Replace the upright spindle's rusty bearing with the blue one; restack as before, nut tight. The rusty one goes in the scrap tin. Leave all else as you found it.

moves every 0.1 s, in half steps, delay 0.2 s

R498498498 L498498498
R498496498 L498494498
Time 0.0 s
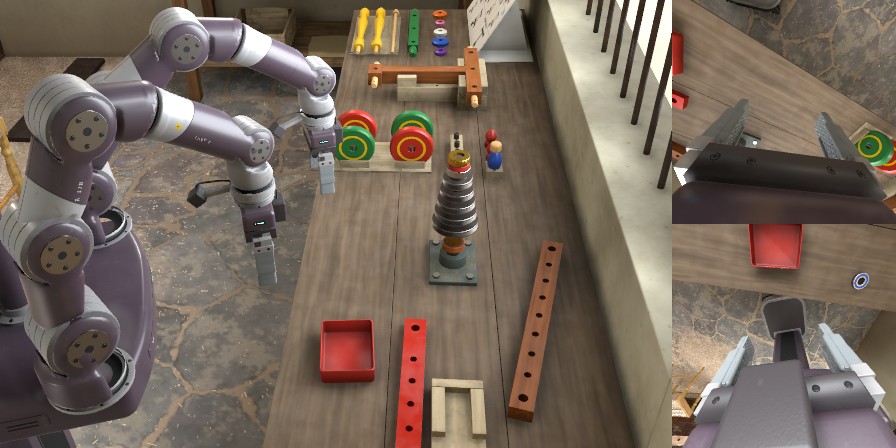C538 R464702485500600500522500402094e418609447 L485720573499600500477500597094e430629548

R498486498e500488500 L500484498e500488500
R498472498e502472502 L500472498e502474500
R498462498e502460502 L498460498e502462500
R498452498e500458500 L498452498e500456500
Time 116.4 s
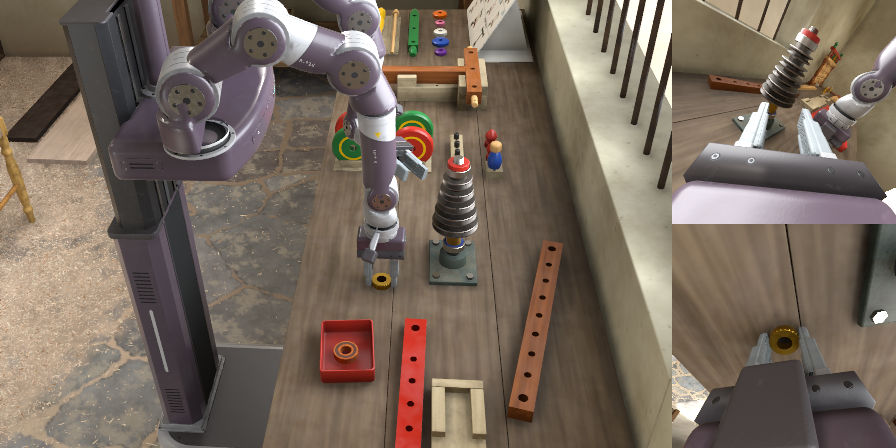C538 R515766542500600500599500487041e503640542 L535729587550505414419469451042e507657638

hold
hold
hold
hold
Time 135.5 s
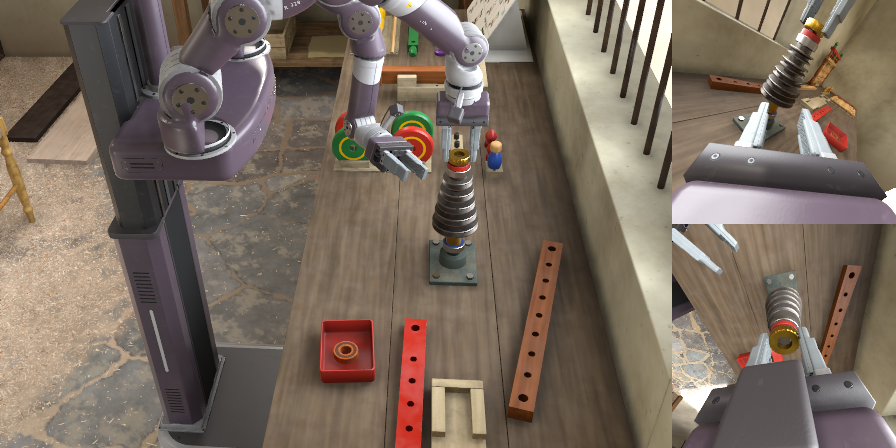C538 R554700556500600500595501469041e497603548 L536729587550505414419469451042e507657638

R496498497499608498500
R495498498500610500500
R495498498500610500500
R495498498500612500500
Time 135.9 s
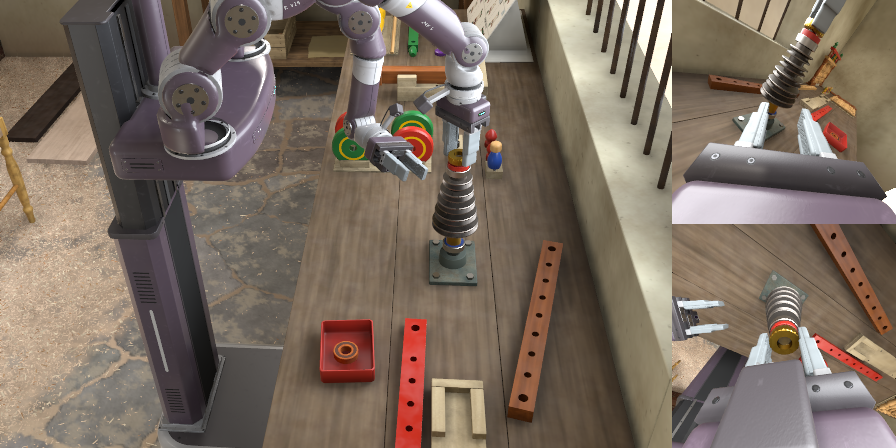C538 R554700555500600500532500405041e497603548 L536729587550505414419469451042e507657638

R495498498500610500500
R495498498500610500500
R495498498500608500500
R494498501500608500500
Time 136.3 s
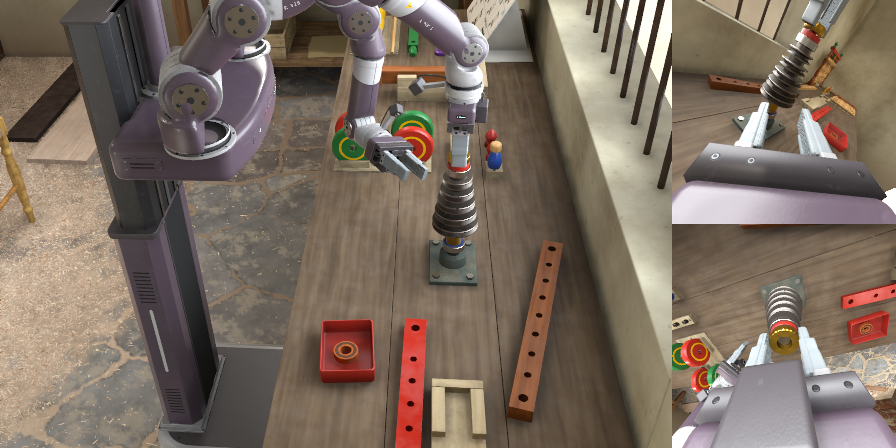C538 R554700555500600500460500408041e497603548 L536729587550505414419469451042e507657638

R494498501500610500500
R496498500500612500500
R496498500500610500500
R496498500500610500500
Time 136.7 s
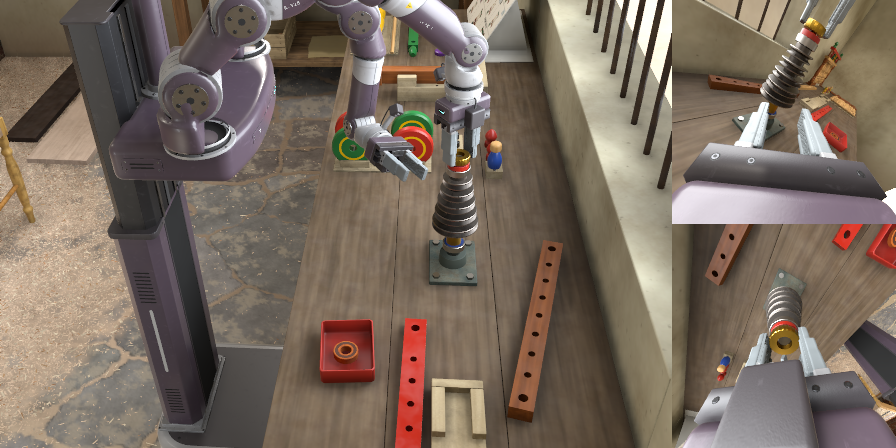C538 R554700555500600500406500467041e497603548 L535729587550506414419469451042e507657638

R496498502500610500500
R496498502500610500500
R496498502500610500500
R496498502500610500500
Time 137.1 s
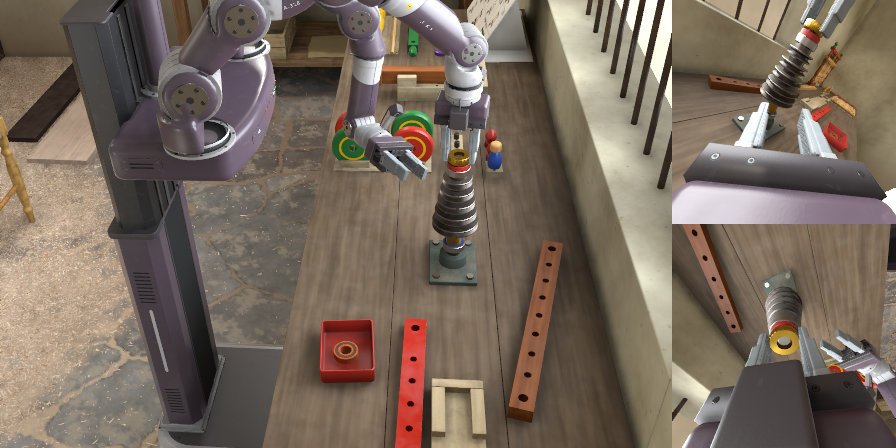C538 R554700555500600500412500547041e497603548 L535729587550506414419469451042e507657638

R498498501500602500500
R498498501500564500500
hold
hold
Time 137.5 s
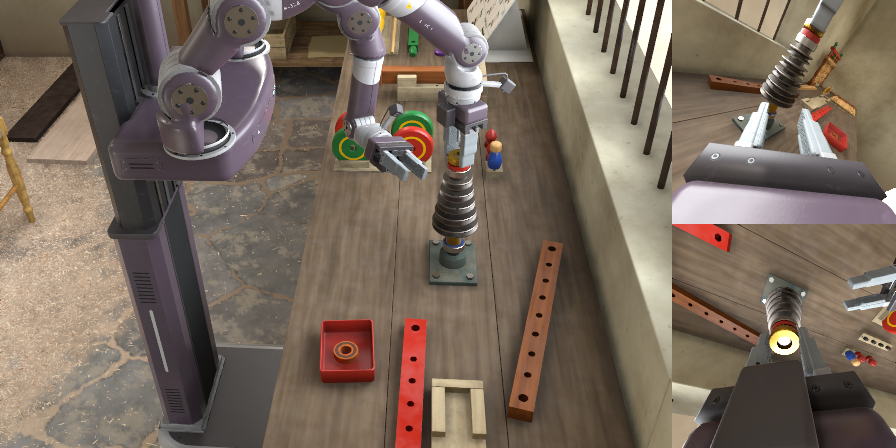C538 R553700555499600500462500593041e497603548 L535729587550505414419469451042e507657638

hold
R498498501500500500511
hold
hold
hold
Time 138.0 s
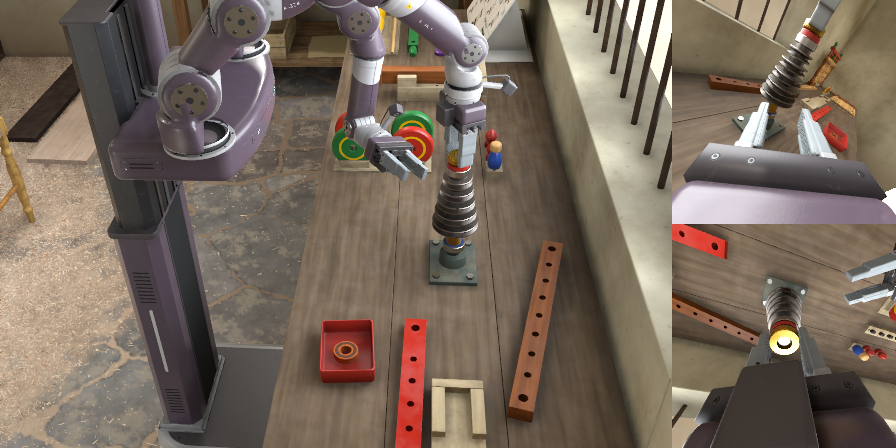C538 R554700555499600500464500593052e497603548 L535729587550505414419469451042e507657638

R496498497500474500500
R496498497500430500500
R497498499500402500500
R497498499500392500500
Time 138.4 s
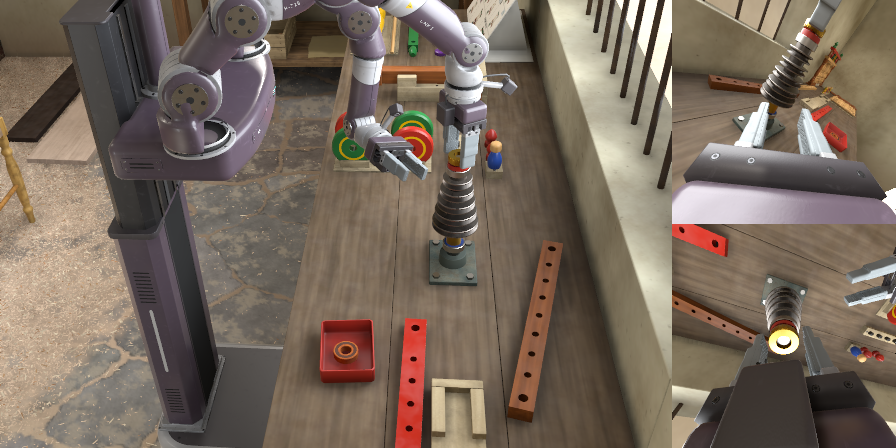C538 R554700555499600500450500587052e497603548 L535729587550505414419469451042e507657638

R497498499500390500500
R497498499500390500500
R497498499500390500500
R497498499500390500500
